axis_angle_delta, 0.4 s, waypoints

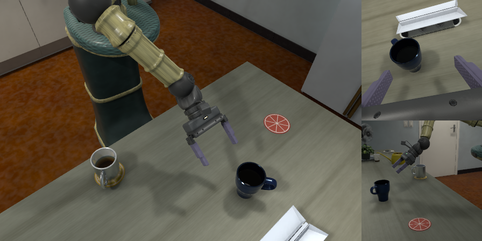R 713 49 169, 79 10 -61, 13 -99 1, 110. Camera 1047 -296 846, -55 35 -76, 53 85 0

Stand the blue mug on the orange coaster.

position: 3.8 4.2 -0.2; rotation: 0.01 -0.13 0.99 2.9
